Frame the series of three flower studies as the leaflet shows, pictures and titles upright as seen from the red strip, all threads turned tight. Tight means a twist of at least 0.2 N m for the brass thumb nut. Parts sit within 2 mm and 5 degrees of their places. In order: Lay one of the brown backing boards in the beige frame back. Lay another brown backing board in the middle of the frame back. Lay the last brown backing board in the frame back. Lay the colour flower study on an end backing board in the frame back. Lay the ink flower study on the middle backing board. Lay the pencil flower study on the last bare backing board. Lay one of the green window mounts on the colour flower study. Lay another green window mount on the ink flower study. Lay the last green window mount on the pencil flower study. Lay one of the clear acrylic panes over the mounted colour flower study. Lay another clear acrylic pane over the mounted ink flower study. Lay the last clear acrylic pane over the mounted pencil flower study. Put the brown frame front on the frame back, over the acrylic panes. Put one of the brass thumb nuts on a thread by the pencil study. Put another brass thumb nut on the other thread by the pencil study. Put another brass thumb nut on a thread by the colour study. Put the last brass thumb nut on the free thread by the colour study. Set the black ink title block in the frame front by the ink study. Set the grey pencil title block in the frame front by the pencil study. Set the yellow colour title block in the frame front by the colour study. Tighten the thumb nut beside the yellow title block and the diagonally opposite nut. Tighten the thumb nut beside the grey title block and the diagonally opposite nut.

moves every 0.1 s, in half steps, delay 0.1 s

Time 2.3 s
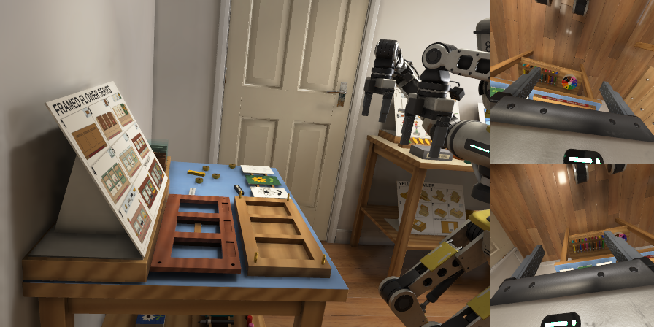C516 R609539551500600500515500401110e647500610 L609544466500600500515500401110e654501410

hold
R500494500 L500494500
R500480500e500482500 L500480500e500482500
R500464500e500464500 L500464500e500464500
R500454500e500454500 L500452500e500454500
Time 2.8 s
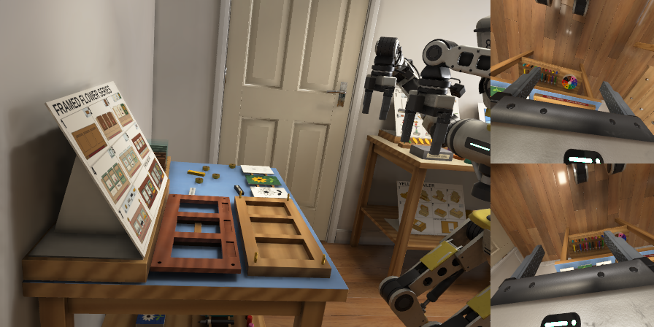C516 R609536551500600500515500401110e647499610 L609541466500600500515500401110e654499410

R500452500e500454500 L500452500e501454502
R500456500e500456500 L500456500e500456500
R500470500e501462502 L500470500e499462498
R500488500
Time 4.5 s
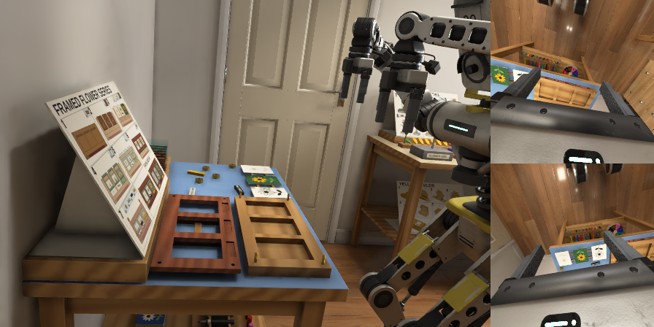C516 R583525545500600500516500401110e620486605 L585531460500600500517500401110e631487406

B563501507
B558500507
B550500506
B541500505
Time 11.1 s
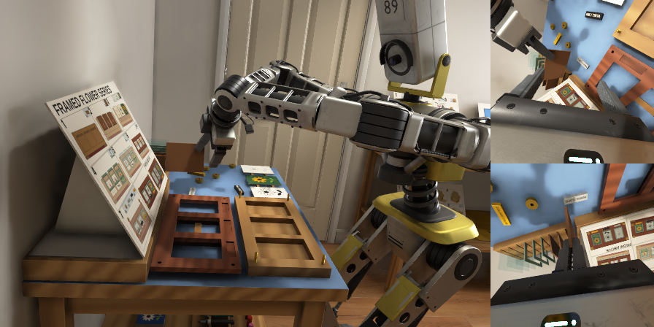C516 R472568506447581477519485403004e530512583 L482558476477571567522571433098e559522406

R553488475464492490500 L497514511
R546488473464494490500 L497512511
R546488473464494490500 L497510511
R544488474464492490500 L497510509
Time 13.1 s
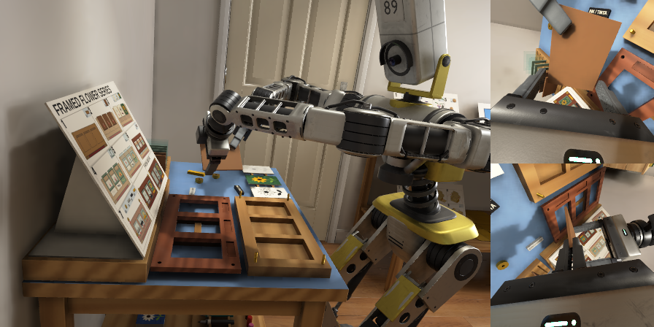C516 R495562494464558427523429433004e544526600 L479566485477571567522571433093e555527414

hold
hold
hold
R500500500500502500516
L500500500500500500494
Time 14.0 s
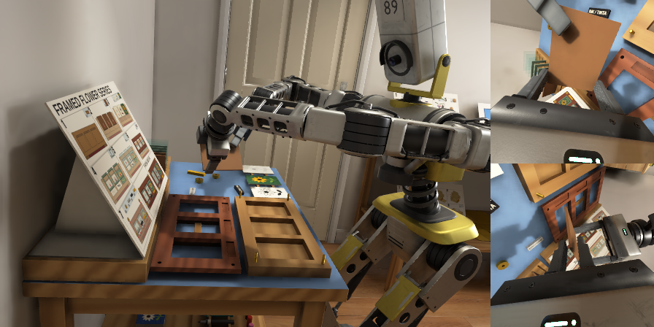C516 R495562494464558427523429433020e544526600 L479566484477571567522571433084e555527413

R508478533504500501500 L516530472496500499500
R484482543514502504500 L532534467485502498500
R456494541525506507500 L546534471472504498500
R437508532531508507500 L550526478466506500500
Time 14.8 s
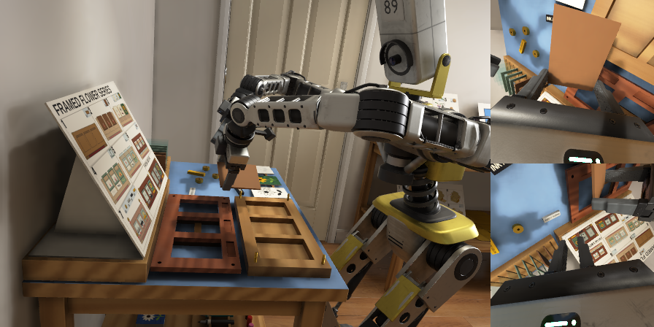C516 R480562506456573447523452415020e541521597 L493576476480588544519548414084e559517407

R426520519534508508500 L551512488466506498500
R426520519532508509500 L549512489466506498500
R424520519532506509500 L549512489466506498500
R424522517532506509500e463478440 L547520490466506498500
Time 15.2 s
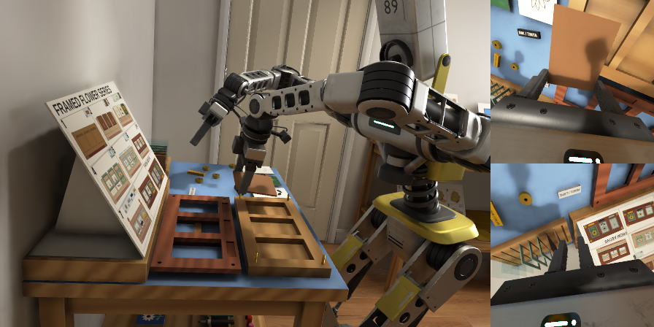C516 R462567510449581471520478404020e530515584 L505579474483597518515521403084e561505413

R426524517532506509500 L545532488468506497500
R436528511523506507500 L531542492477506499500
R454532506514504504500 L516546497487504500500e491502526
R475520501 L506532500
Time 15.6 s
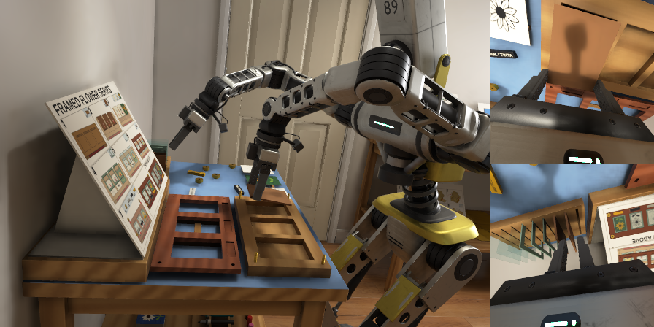C516 R449571513444582488517498401020e524513575 L513585472484599500512502401084e560502418

R492506500
hold
L500500500
R498504501
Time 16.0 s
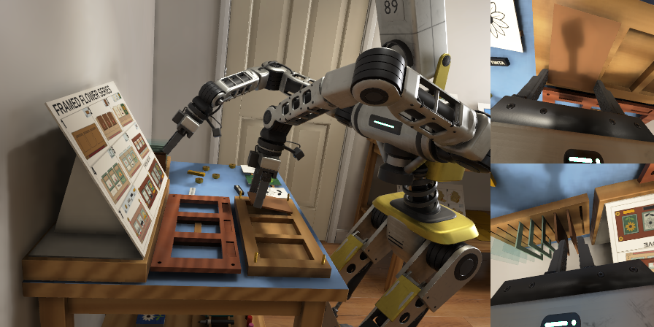C516 R446574513443582491516500401020e523514572 L514589472484599498511500401084e560503420

R489518497 L497500497494498500500
R480532496 L492498496487498500500
R475536495 L493504498
R478530496 L498508501497500499500
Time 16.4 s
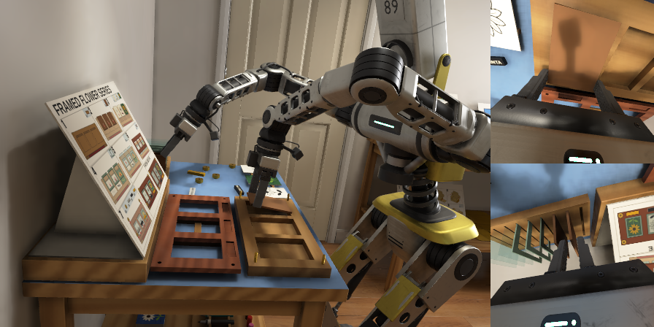C516 R443578513443582491516500401020e521515570 L513589471484599494512495401084e559503422

R489518497 L501508502
L499504504502500499500
R500500500 L501506502506502500500
L503512501511502503500
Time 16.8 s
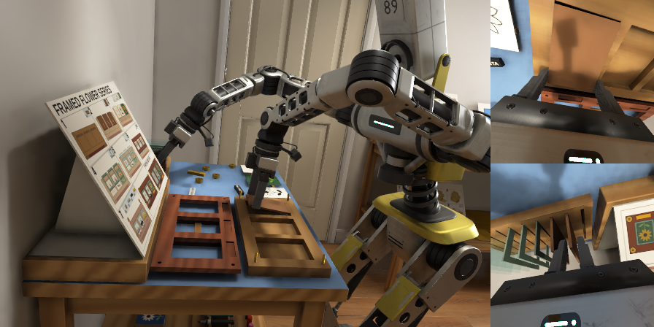C516 R440582512443582491516500401020e520518568 L513590472485599493511494401084e558504423

L504516499509500501500
L504514499
L502508499
L503504501
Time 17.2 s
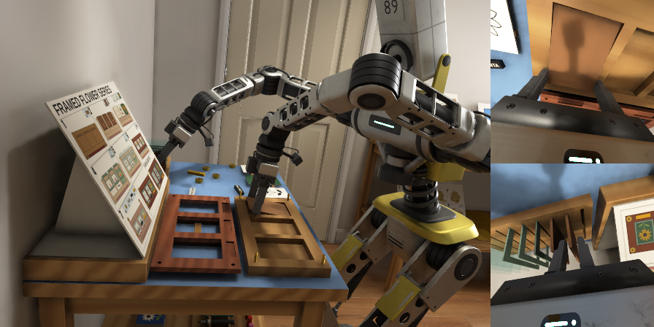C516 R440582512443582491516500401020e520518568 L513593471484599498511500401084e558505420

hold
R500500500500500500480 L503502501500500500510
L502500499500500500508
L502500499
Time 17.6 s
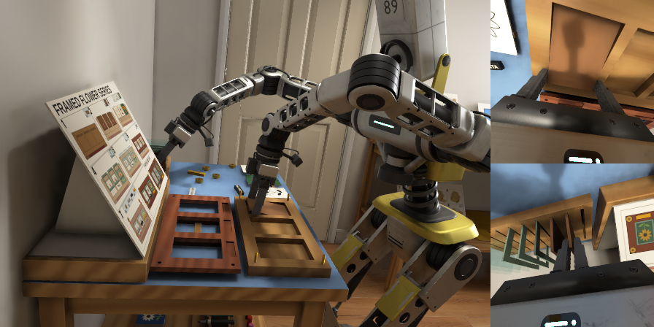C516 R440582512443582491516500401004e520518568 L513594472484599498510500401094e558506420

hold
R500488500 L498490501
R500466500 L498470501
R520454504 L492448500506498500500
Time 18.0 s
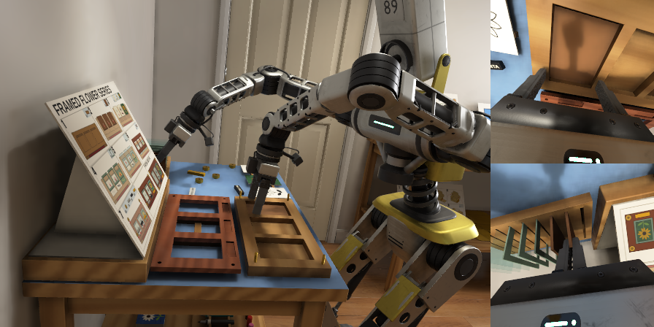C516 R440579512443582491516500401004e520517568 L513591472484599498511500401092e559504420

R555458508 L482432503515496500500
R584468514 L468432506523496501500
R598474514497500499500 L463444507528496502500
R602480504489498497500e542498562 L458458507530494501503
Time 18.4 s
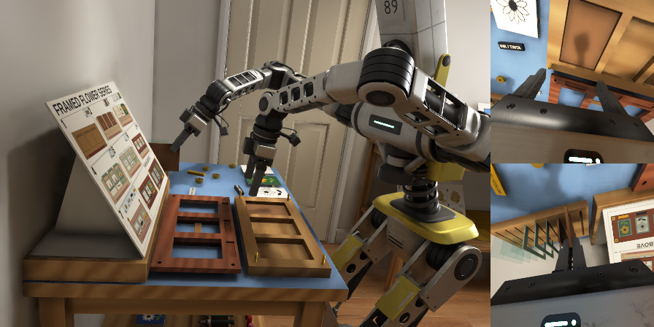C516 R453572514443582490516500401004e525513576 L509579472483598510513512402092e561503415

R599482488477494494500e544504562 L458466507532494501500
R589486477470494490500 L458470507532496501500
R573488467465492490500 L458470507532496501500
R558488463463492488500 L456470507532494501500
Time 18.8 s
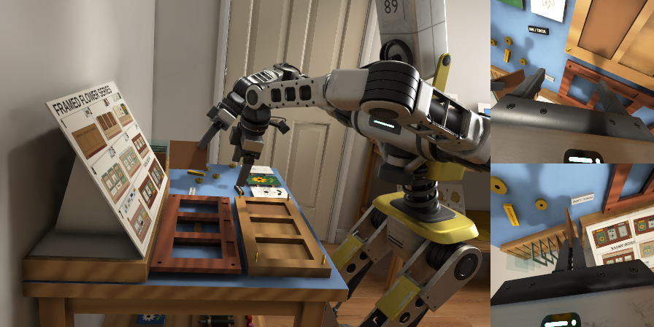C516 R475568510448580471520479404004e535516591 L499570474482592534517537409095e561509407

R549488462463492488500 L456468505530494501500
R546488461464492490500 L458468505530494501500
R547488462464494492500 L458468507532494501503
R547488462464494490500 L457472509532494501500
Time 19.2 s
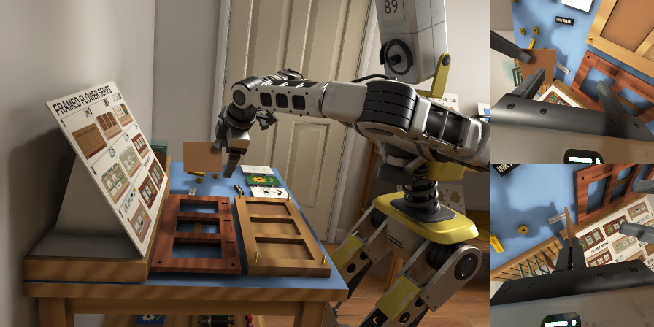C516 R484565503455574451522456413004e539520595 L490564475480584551520554418095e560515405

R545486463464492490500 L456476514530494501500
R540488467466492492500 L460490521525496501500
R535488472471494494500 L471508528515498502500
R526492482480496496500 L482516524507498502500
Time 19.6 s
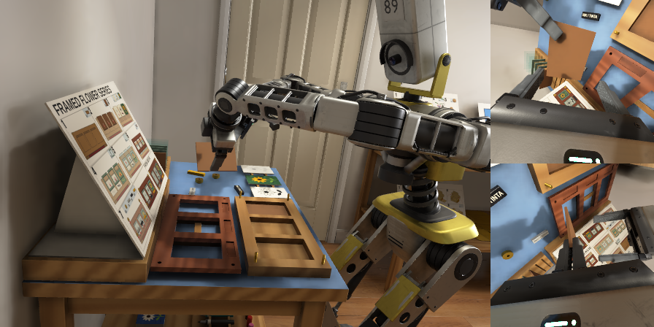C516 R493563496462562431523434428004e543524599 L482561478478572566522569431098e558522407

R512496492
L498502501
hold
R498500501500500500500
hold
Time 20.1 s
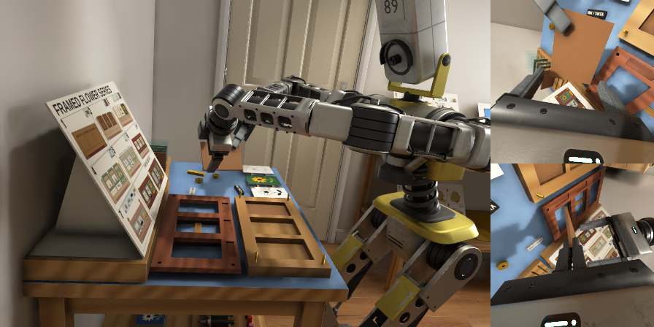C516 R495562494464558427523429433004e544526600 L480563481477571567522571433098e557525410

hold
L498508507500500500497
L495514516500500500495
L493518519
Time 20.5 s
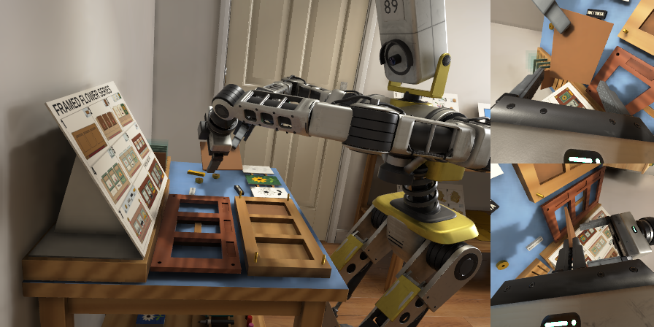C516 R495562494464558427523429433004e544526600 L480564482477571567522571433093e556526411

L495516516
L497510509
L499504504
hold
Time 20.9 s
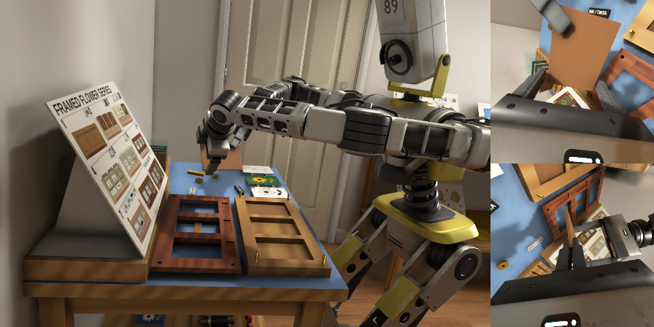C516 R495562494464558427523429433004e544526600 L479566485477571567522571433093e555527413

L500500500500500500487
hold
hold
hold
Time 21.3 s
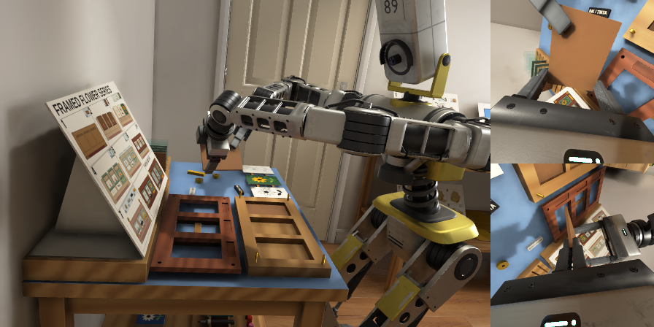C516 R495562494464558427523429433004e544526600 L479566485477571567522571433084e555527414

R500500500500500500516 L500500500500500500494
hold
hold
hold
R501498504 L501502497
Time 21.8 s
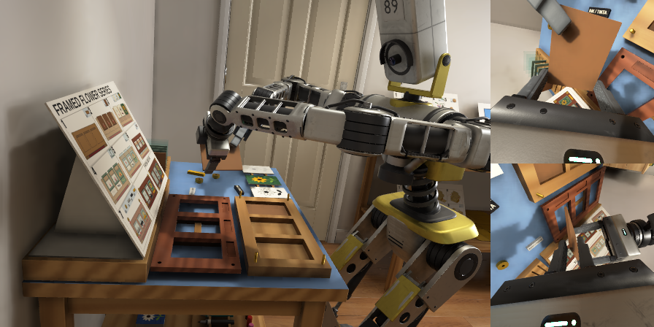C516 R495562494464558427523429433020e544526600 L479566485477571567522571433084e555527414

R506488519 L507516483e504498484
R507478536504500501500 L517530466497500499500e509504468
R484482545514502504500 L531534451485502498500e518492457
R458494547525504505500 L545534444475504499500e521476454
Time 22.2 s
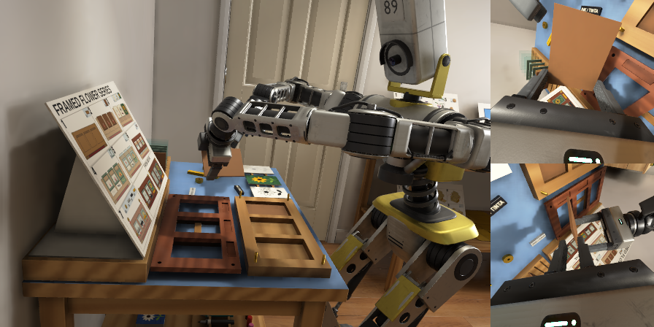C516 R496559499463559428523431431020e548527603 L481571480477572565522569431084e556527410

R436508543531506507500 L552526444468506499500e524456461
R427518533534508508500 L554518446466508498500e524452470
R423522528532508509500e463466469 L555512447463508497500
R423522528532508509500 L555512449463506497500
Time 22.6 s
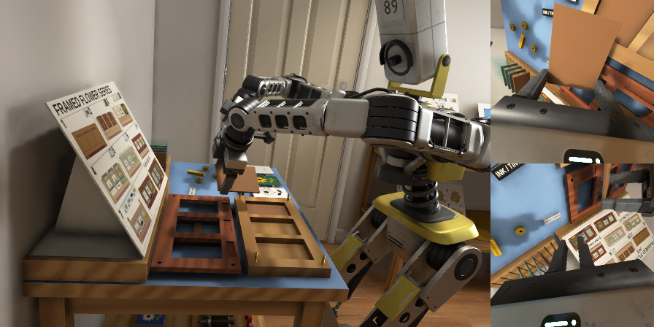C516 R482561508457572445523450417020e544524600 L492576468480586548519551416084e561520401

R422520531534506508500 L554512450464506499500
R423522530534506508500 L554512450464506499500
R423520530532508509500 L553512448464506499500
R423520530532508509500 L554512450464506499500
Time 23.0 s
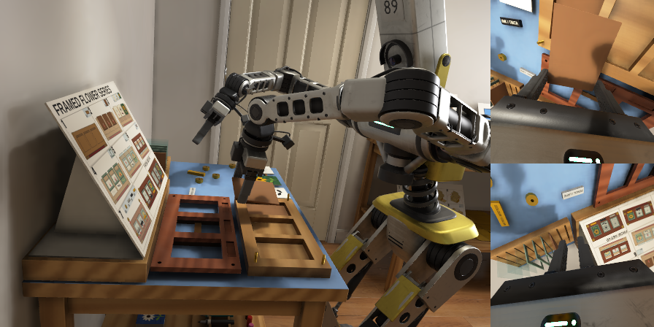C516 R465566514450580465521472406020e536518592 L504578457482595524516527405084e566510398

R423520530532506509500 L552520451464506499500
R425524527532506509500 L548530454468506497500
R436530518523506506500 L534542468479504498500e500488508
R452532508514504504500 L516548485489502499500
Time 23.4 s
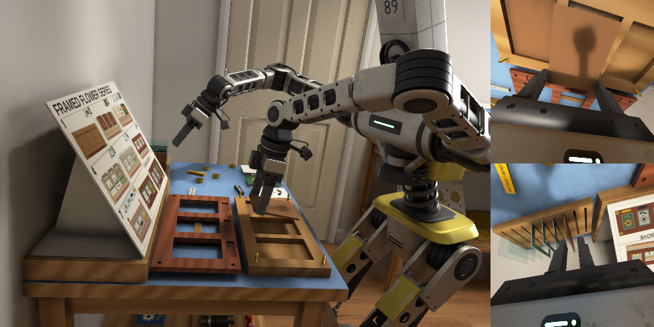C516 R449570520444582487518496402020e528515582 L515583447484599501511503401084e569502398

R474520504 L505532496
R492508500 L502512499
hold
L500500500
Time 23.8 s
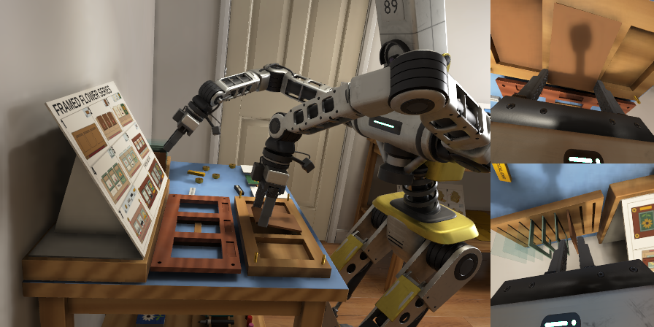C516 R445574520443582491516500401020e525516577 L516589446484599498511500401084e568503399

R498502501 L500500500498500501500
R489516497 L497498499492500500500
R480532496 L497498497487498500500
R475538495e484510476 L497504497492498500500
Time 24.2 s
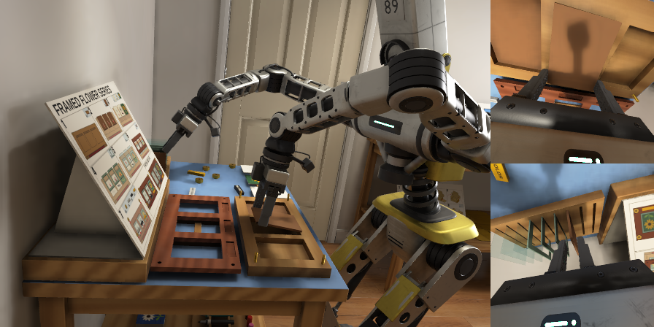C516 R442578520443582490516500401020e523517575 L516589446484598493512495401084e567502401

R478532496e487508479 L500510500
R487518498 L501508502
L499504504502502499500
L501506504506502500500
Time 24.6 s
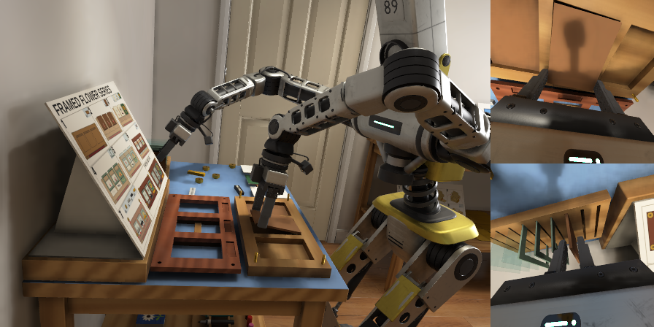C516 R439582520443582491516500401020e522518572 L515590446484598492512494401084e567503402

L503512501511502501500
L504516499509500501500
L504514499
L502508499
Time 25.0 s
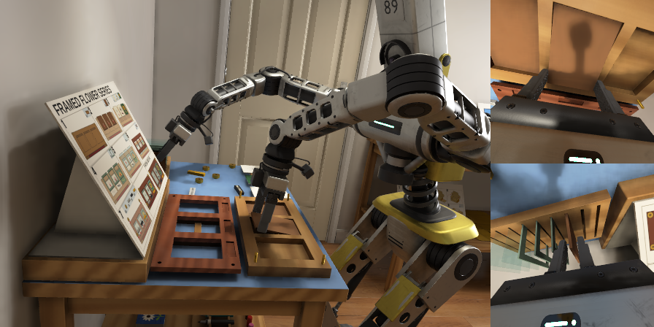C516 R439582520443582490516500401020e522518572 L516593446483598498511500401084e567505399

L502504499
hold
R500500500500500500480 L502502499500500500510
L502502499500500500508
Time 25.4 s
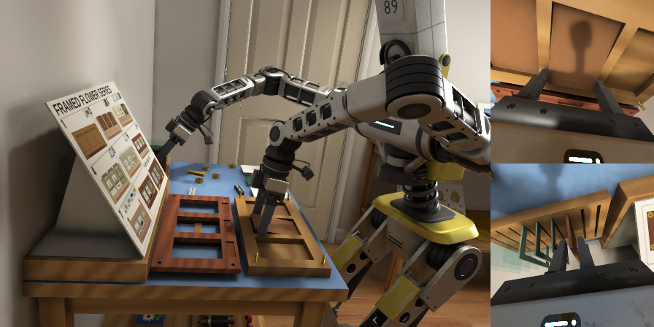C516 R439582520443582490516500401011e522518572 L516594446483598498511500401094e567505399

hold
hold
R500496500 L500496500
R500476500 L498478501
R506456500 L497458503502500499500
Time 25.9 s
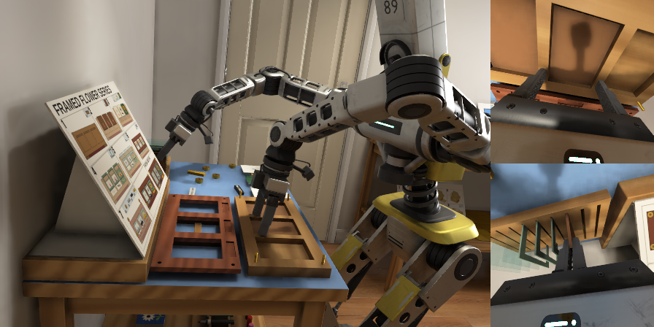C516 R439581520443582491516500401004e522518572 L516593446483598498511500401092e567505399

R537454505 L485438513510498499500
R573464511 L474428525519496500500
R595474515497500499500 L463438535525496501500e503500495
R604480510495498497500 L457454538529496499503e494512500
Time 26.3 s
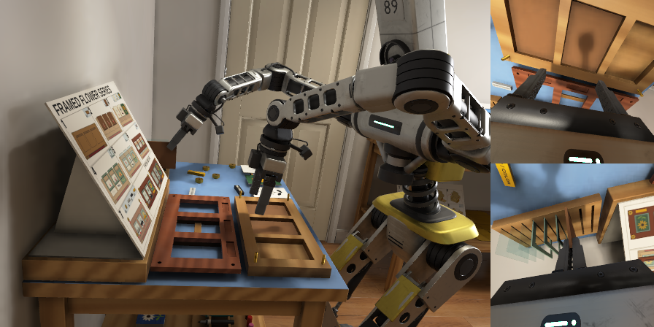C516 R450572521443582490517500401004e526515579 L512580449483598507513509401092e570503397

R602484491486496494500 L453466544532496501500
R596484472475494493500 L453468544532494501500
R582484460466494492500 L454468541532494501500
R565486453464494490500 L454470539532494501500
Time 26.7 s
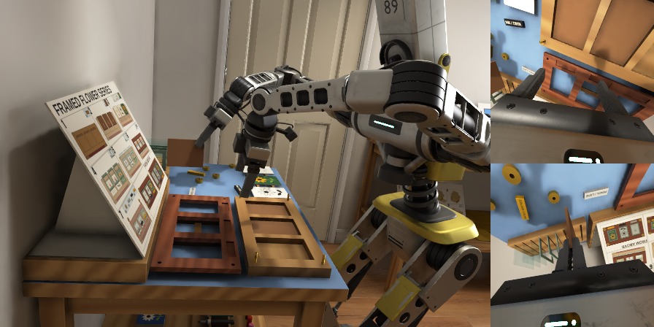C516 R470568518446581478519486403004e536517591 L502572458482594528516531406095e567507398

R554488450463492488500e522512523 L452470540532494501500
R549490449464492490500 L452468542532494501503
R547488450464492490500 L454468541532494503500
R547488450464492490500 L454468541532496503500
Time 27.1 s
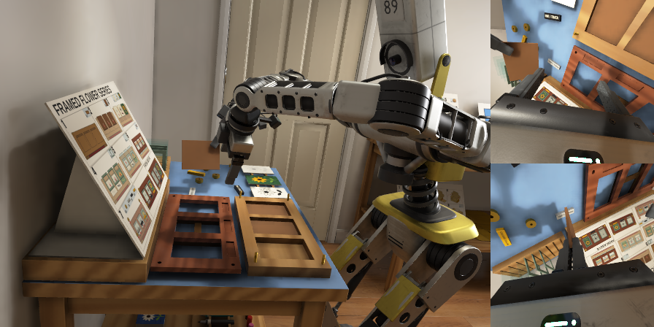C516 R482566508454576454522459411004e540520597 L492565467480585549520552417098e564513400

R548486452464492490500 L451472544530496501500
R547486454464494490500 L452482548527494500500
R542488460469494493500 L464500547521496500500
R532490467475494495500 L476516539511498501500
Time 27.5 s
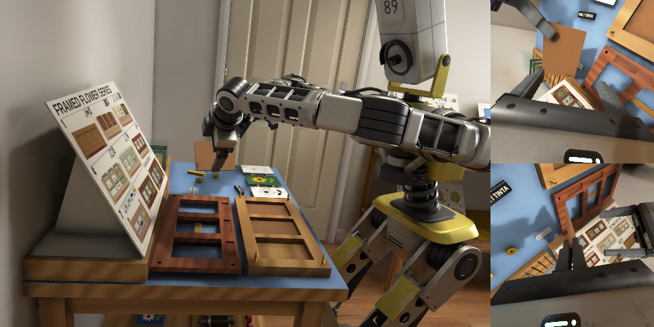C516 R492563498461563433522436426004e543524600 L482560477478573565522568431098e559521406

R517494480484496496500 L488514523
R506498494 L496506508
hold
hold
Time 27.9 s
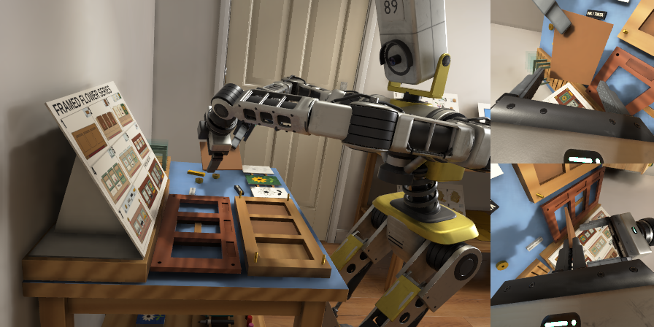C516 R495562494464558426523429433004e544526600 L480563481478571567522570433098e556524411

L497508505500500500497
L493514513500498500495
L493518517
L493516517
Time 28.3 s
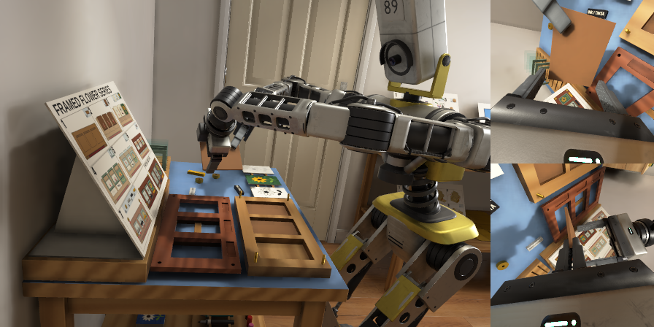C516 R495562494464558427523429433004e544526600 L479565482477571566523570433093e556525412

hold
L499504503
L500500500
L500500500500500500487
hold
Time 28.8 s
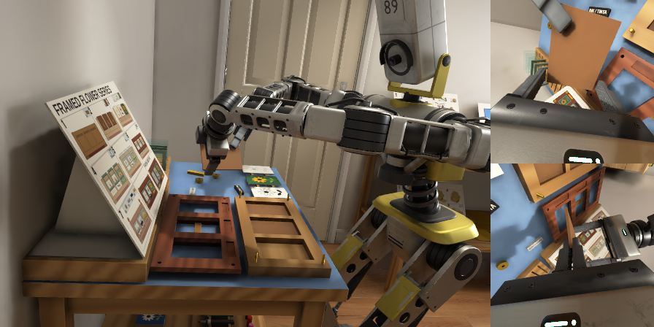C516 R495562494464558427523429433004e544526600 L479566484477571566523570433093e555526414

hold
hold
R500500500500500500516 L500500500500500500494
hold
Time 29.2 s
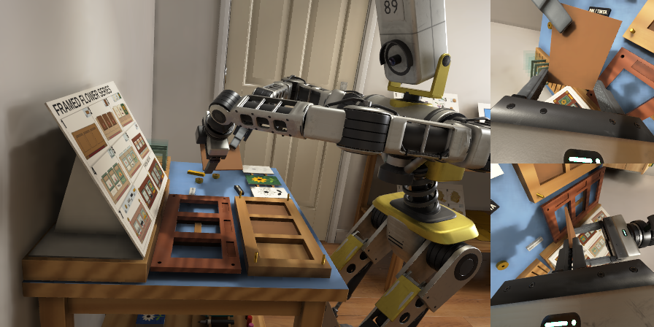C516 R495562494464558427523429433020e544526600 L479566484477571566523570433084e555526414

hold
hold
R505494509502500499504 L504508492
R513484527 L508520479e509502476
R521484546510500497509 L519530459496502499500
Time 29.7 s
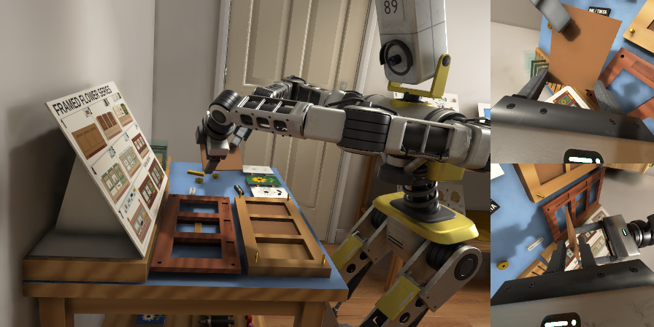C516 R496561496464558427523430433024e547526602 L479568483477571566523570433084e556527412

R527500559520498492500 L530532441487502500500
R528518556527496487509 L542530426479504500500
R522530550531496486500 L549520422472506498500
R518538545533498486510 L554514418468506497500
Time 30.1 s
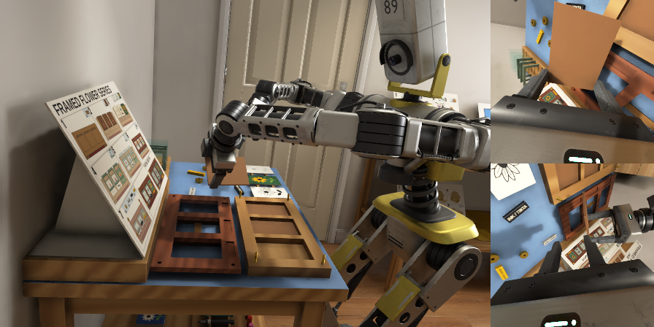C516 R501562507470571436520439423042e552529606 L486574470478578559521563425084e561523400

R516540543533498486500 L556512416466506498500e535450458
R517540541533498486511 L556512416466506498500
R517540541533496486500 L554512416466506498500
R517538541533496486510 L554512416466506498500
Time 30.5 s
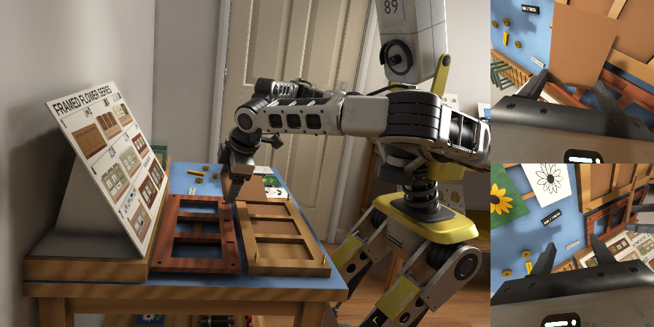C516 R504569515478585452516455412063e551528605 L497576454481589541519545413084e567516393

R517538543531498486500 L554510416468506497500
R517538543531498486510e486486490 L554510418468506499500e540464473
R516536543533496486500 L554510416468506499500e541464477
R516536543533496486507 L551516421468506497500
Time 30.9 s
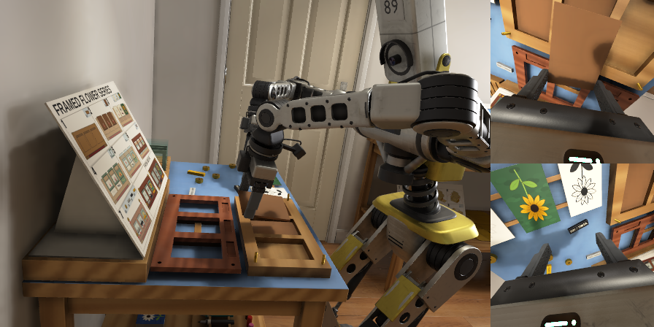C516 R508578524488596473514475404083e548526603 L508579437483597519515522404084e576509386

R517544543531498486500 L546526427470506497500
R515548535526498490507 L535536445479504498500
R510552524519498492500 L518544471489502499500
R504542513511500495500 L508540491496500499500
